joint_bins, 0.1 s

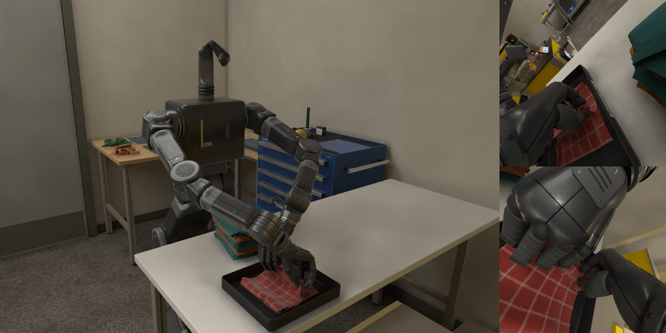R joints 69 9 -69 29 101 -59 -90, 639 -74 847, 24 0 -97, -1 100 0, 0, tips 16 46 122, 21 58 126, 4 55 124, -12 52 122, -28 54 109. L joints 72 9 -92 61 101 -46 -50, 517 -75 847, 9 0 -100, 0 100 0, 0, tips 17 -47 120, 22 -60 125, 5 -59 124, -12 -55 122, -28 -57 109. Torso joints 342. Base. Camera 1307 -754 1482, -77 57 -29, 59 81 2

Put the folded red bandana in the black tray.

127 128 128 128 128 129 128 0 128 128 128 128 128 128 128 128 128 128 128 128 128 128 128 127 128 128 128 128 128 127 0 128 128 128 128 128 128 128 128 128 128 128 128 128 128 128 128 128 128 128
